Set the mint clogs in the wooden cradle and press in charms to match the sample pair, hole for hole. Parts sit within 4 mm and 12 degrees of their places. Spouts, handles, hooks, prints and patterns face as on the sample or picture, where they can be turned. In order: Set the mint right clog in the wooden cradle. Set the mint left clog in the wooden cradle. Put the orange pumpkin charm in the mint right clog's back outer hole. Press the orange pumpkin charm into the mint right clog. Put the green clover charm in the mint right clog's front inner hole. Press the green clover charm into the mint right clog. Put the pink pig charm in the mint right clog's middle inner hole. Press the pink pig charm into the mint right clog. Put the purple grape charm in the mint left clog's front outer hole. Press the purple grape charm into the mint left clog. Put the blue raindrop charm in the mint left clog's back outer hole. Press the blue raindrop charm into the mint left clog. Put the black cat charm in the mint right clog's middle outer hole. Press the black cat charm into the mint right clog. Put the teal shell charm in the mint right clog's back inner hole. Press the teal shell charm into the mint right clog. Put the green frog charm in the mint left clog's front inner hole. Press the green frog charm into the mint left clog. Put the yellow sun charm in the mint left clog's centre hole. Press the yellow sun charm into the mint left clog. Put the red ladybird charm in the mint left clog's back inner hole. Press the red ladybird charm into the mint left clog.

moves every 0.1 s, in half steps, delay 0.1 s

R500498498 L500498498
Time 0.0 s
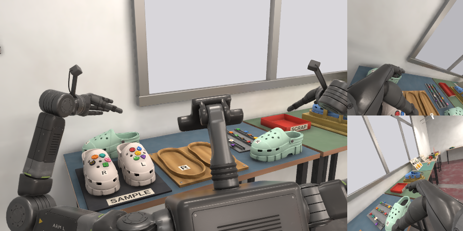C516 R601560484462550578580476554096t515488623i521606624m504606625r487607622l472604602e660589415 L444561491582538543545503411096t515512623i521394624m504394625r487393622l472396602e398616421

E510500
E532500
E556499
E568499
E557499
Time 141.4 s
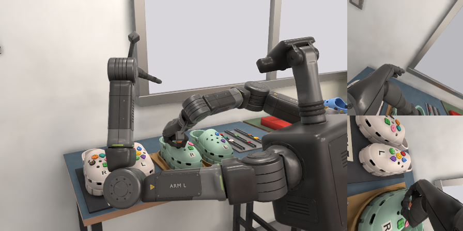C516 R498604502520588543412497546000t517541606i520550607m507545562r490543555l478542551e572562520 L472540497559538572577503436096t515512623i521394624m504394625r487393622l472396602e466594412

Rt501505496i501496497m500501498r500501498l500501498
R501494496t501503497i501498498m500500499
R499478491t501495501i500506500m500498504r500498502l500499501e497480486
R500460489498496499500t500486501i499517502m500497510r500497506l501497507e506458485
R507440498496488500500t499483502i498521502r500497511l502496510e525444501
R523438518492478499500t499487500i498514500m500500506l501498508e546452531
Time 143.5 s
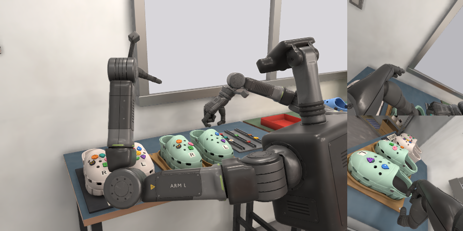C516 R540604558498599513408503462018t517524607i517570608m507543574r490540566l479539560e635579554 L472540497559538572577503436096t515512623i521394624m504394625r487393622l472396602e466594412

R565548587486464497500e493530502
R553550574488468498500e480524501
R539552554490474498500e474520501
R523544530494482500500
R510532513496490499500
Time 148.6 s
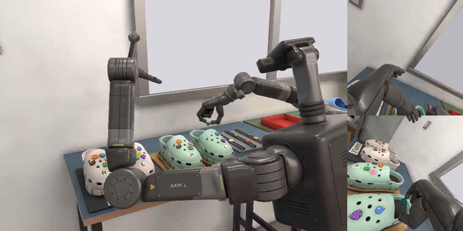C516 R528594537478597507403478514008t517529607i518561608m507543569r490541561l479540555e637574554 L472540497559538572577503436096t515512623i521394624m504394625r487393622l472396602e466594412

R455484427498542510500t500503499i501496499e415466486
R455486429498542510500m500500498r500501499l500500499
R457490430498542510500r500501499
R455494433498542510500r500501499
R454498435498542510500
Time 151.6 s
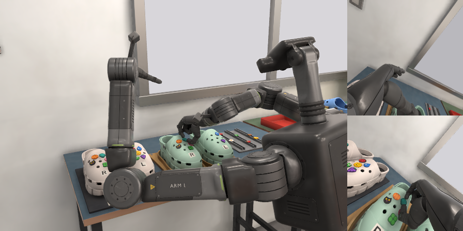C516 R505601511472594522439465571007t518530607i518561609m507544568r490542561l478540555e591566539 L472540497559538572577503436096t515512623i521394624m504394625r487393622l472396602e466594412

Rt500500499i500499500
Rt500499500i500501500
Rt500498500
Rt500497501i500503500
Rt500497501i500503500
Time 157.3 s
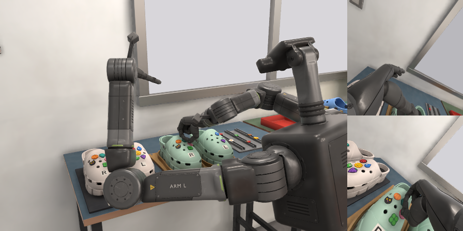C516 R504602511472593522439465571000t517541605i519550607m506545563r490543556l478542551e590567539 L471540497559538572577503436096t515512623i521394624m504394625r487393622l472396602e466594412

R504500501t504521484
R507486498t503514491i503488490m500500502r500499502l501499501
R514470497499498497500t501499498i500505498m500499504r500496504l501499503
R528456505500486496500t500487502i498517501m500497508r500498508l500498504e537476516
R543454521500474494500t500484502i498517502m500499508r500499507l501498506e567478532
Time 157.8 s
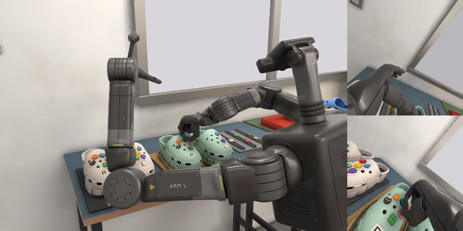C516 R505600511473594522438465571000t517541605i519552606m506544565r490541558l479541553e591565539 L472540497559538572577503436096t515512623i521394624m504394625r487393622l472396602e466594412

R557464546501466492500i498512502m500500506l500499505
R564478561501460492500t500494500m500501504r500500502l500499504
R566492573500458489500r500500501
R567498575500458489500
R567504577500458489500e624530529
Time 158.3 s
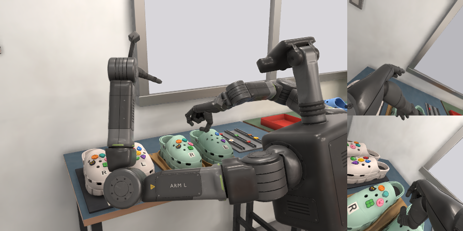C516 R518593521474595515419470551016t517525607i517569608m506543574r490540566l478539560e613565549 L472540497559538572577503436096t515512623i521394624m504394625r487393622l472396602e466594412

R568506580502456490500
R567508582502458490500
R567510582500458489500
R566512584500458489500
R566514584500456489500
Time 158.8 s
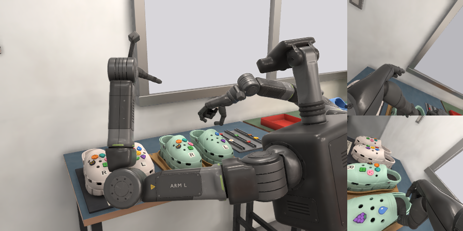C516 R533595540479597507405478520016t517525607i517569608m506543574r490540566l478539560e640573553 L472540497559538572577503436096t515512623i521394624m504394625r487393622l472396602e466594412

R566516584502456490500
R566518584502456490500
R565522581502456490500e518520498
R565524581502456488500e504514500
R564528578502456488500e493512502
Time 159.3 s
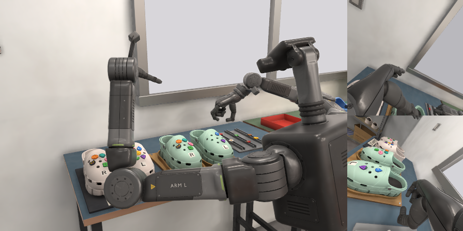C516 R549599559485599501402486486016t517525607i517569608m506543574r490540566l478539560e652580552 L472540497559538572577503436096t515512623i521394624m504394625r487393622l472396602e466594412

R562532578502456488500
R559542574502456490500
R556548571502456490500
R548560559502462490500
R537566544501468492500
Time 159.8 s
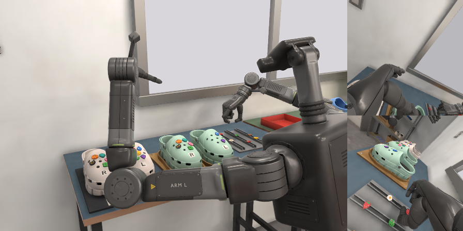C516 R564608578494600498412494453016t517525607i517569608m506543574r490540566l478539560e648583553 L472540497559538572577503436096t515512623i521394624m504394625r487393622l472396602e466594412

R520560525502480494500
R509544510501488496500
R502524501
hold
R501500498
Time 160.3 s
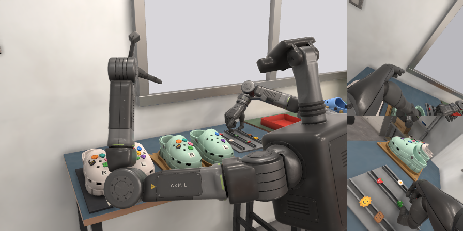C516 R569621584499600498421498439016t517525607i517569608m506543574r490540566l478539560e643587554 L472540497559538572577503436096t515512623i521394624m504394625r487393622l472396602e466594412

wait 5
R501496496
hold
hold
R501498498
hold
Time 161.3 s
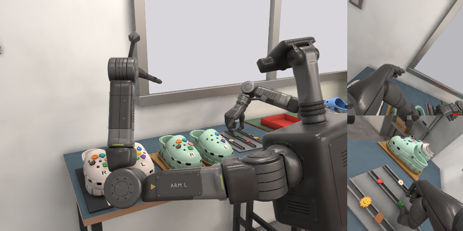C516 R569621584499600498421498439016t517525607i517569608m506543574r490540566l478539560e644587554 L472540497559538572577503436096t515512623i521394624m504394625r487393622l472396602e466594412

R501504498500496500500
R499514497500490500500e489498500
R499522497500488500500
R501522498
R503518499502496501500
hold
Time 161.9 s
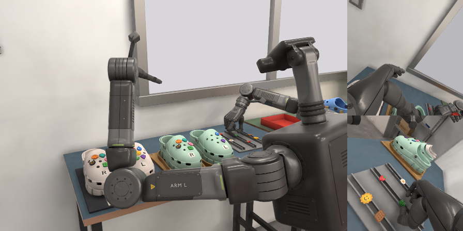C516 R568624584499600498425498434016t517525607i517569608m506543574r490540566l478539560e642588554 L472540497559538572577503436096t515512623i521394624m504394625r487393622l472396602e466594412

hold
hold
Rt500503500i500497500
R501496496t500505500i501495500
Ri501495500
Ri501495500
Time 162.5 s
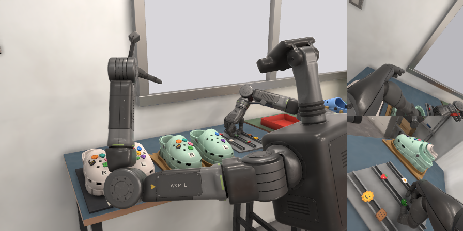C516 R568626584499600499425498434012t517528607i517566608m506543574r490540566l478539560e642588554 L472540497559538572577503436096t515512623i521394624m504394625r487393622l472396602e466594412

Ri500495500
Rt500497500i500495500
Ri501495500
Rt500501499i500499499
Rt500505498i500498498m500500497r500500498l501501498
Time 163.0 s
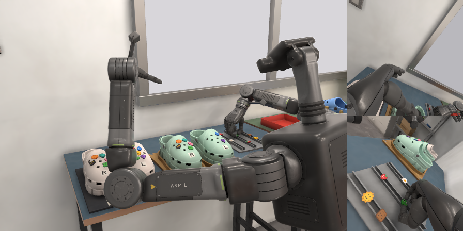C516 R568626584498600499425498434009t517528607i518559608m506543574r490540566l478539560e643588554 L472540497559538572577503436096t515512623i521394624m504394625r487393622l472396602e466594412

Rr500500497l501500497
R503490499i500497499m500500497r500500497l501500497
R501478498m500500497r500500497l500500497
R498468493500506500500m500500497r500500497
R495466485501514503500i501496498m500500497r500501498l500501498
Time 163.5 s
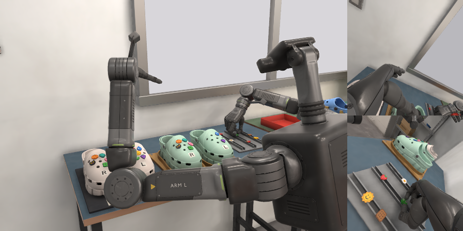C516 R569624584499600499425498434005t517531606i518560608m506544571r490540562l479539556e643588554 L472540497559538572577503436096t515512623i521394624m504394625r487393622l472396602e466594412

R492470471502524505500
R486470454503530508500m500501498r500501499l500501499
R481468439505536508500
R475466430505538510500
R474466428505540510500
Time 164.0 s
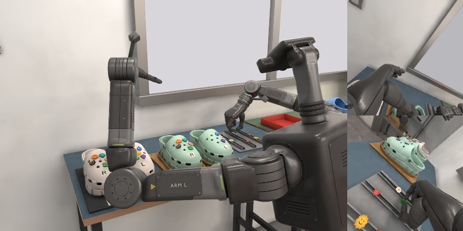C516 R565617576495600502414497449006t517531606i518560608m506544567r490541560l478541554e652587553 L472540497559538572577503436096t515512623i521394624m504394625r487393622l472396602e466594412

R473468425505540510500e539484489
R472468423505540510500e531480491
R472468423503540510500e522478493
R472470423503540510500
R472468423503540510500
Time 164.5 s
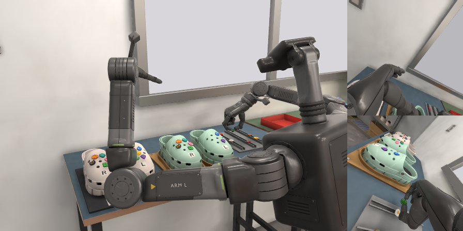C516 R559610559489599509403491480006t517531606i518560608m506545567r490541560l478541554e661583550 L472540497559538572577503436096t515512623i521394624m504394625r487393622l472396602e466594412

R473468421505540510500
R471470420505540510500
R470472422503540510500
R470472422503542510500
R471472425503542508500
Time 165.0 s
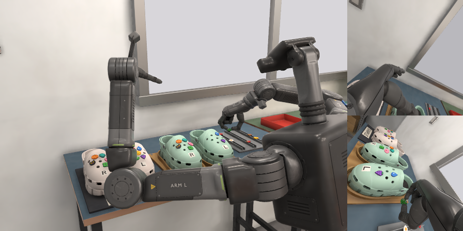C516 R551603541485597517402483511006t517531606i518560608m506545567r490541560l478541554e656578551 L472540497559538572577503436096t515512623i521394624m504394625r487393622l472396602e466594412

R471474425505542510500t500501500r500501499l500500499
R472476427505540510500e393448499
R472480429505540510500e381446491
R471484431505540508500
R470490433505540510500
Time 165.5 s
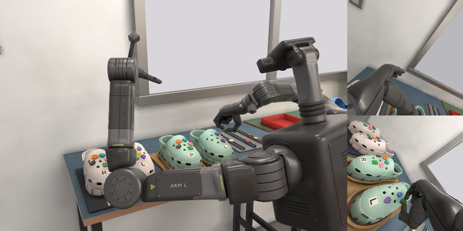C516 R544597524485595526413475542006t517531607i518559608m506545567r490542559l478541553e633567552 L472540497559538572577503436096t515512623i521394624m504394625r487393622l472396602e466594412

R473496442505538508500t500503498i500495498e383442459
R478506457503534508500e408438454
R486514475502528505500e437450458
R493524491500518504500e462474477
R497520501501510503500e481490488
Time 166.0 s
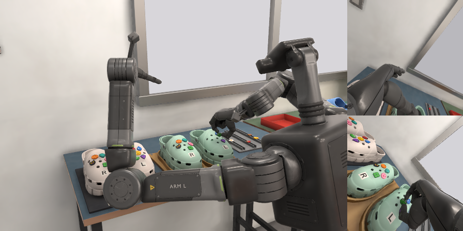C516 R538598512487593533430468564005t517532607i518559608m506545567r490542559l478541553e608555544 L472540497559538572577503436096t515512623i521394624m504394625r487393622l472396602e466594412

R501514503e493498497
hold
hold
hold
hold
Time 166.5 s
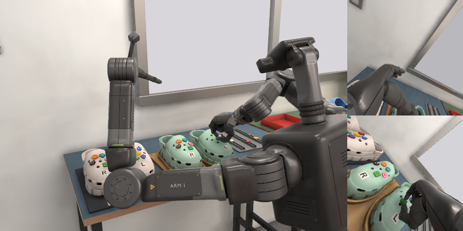C516 R537601512488593534434467567005t517532607i518559608m506545567r490542559l478541553e606553542 L472540497559538572577503436096t515512623i521394624m504394625r487393622l472396602e466594412

R502498501
hold
R501500503
hold
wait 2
R504502501499508504500e495496496
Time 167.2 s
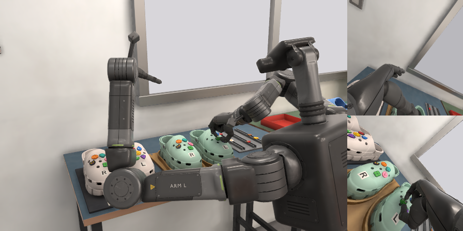C516 R537601513488593534433467567006t517531607i518559608m506545567r490542559l478541553e606554543 L472540497559538572577503436096t515512623i521394624m504394625r487393622l472396602e466594412

R505506504498514506500e492490493
R505510504500518506500e487484489
R504512506500516506500e488490491
R502514505e493488491
R502514507499504502500e501488496
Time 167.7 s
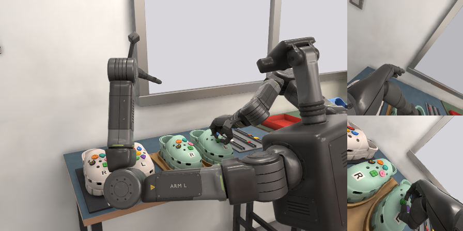C516 R537604514488593535443465574006t517531607i518559608m506545567r490542559l478541553e604551541 L472540497559538572577503436096t515512623i521394624m504394625r487393622l472396602e466594412

hold
hold
hold
R502500501499510504500e491490490
R503500499497518507500e485476479
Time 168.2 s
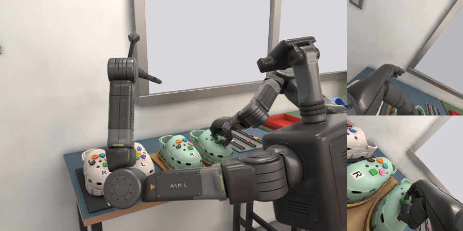C516 R537605514488593535443465575005t518532607i518559608m506545567r490542559l478541553e604550540 L472540497559538572577503436096t515512623i521394624m504394625r487393622l472396602e466594412

R503500499498516506500
hold
hold
R504498501
hold
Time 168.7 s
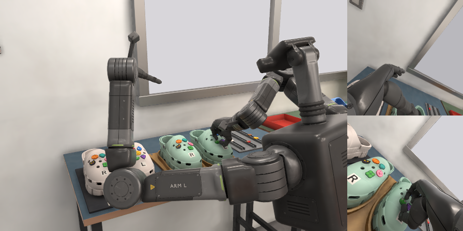C516 R537605514488593534451464579005t518532607i518559608m506545567r490542559l478541553e602547537 L472540497559538572577503436096t515512623i521394624m504394625r487393622l472396602e466594412

Rt500501499i501498499
Rt499500500i500499500
Rt500499500i500501500
Rt500498500i499502500
Rt500497500i499503500
